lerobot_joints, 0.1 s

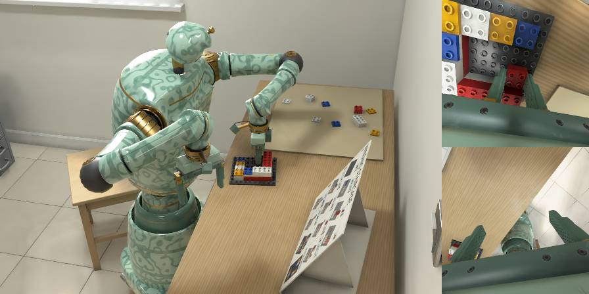R joints 152 79 -108 112 -130 148 -171, 404 -411 234, 1 0 -100, -55 -83 -1, 110. L joints 107 26 -98 126 -123 100 -93, 384 65 27, 0 0 -100, -32 95 0, 31. Torso joints 206. Base. Camera 971 -1417 1144, -37 74 -56, 91 42 -5
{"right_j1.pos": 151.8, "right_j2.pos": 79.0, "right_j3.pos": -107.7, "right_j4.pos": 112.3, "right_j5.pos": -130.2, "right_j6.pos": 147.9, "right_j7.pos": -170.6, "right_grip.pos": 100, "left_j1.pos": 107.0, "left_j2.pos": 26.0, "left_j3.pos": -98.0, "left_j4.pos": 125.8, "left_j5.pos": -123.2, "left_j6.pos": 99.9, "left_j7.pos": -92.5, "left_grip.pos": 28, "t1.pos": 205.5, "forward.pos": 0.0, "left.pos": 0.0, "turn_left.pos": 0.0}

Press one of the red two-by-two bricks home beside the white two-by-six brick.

{"right_j1.pos": 151.8, "right_j2.pos": 78.9, "right_j3.pos": -107.7, "right_j4.pos": 112.2, "right_j5.pos": -130.2, "right_j6.pos": 147.9, "right_j7.pos": -170.6, "right_grip.pos": 100, "left_j1.pos": 106.2, "left_j2.pos": 26.0, "left_j3.pos": -98.8, "left_j4.pos": 125.5, "left_j5.pos": -123.8, "left_j6.pos": 99.2, "left_j7.pos": -92.5, "left_grip.pos": 18, "t1.pos": 205.1, "forward.pos": 0.0, "left.pos": 0.1, "turn_left.pos": 0.0}
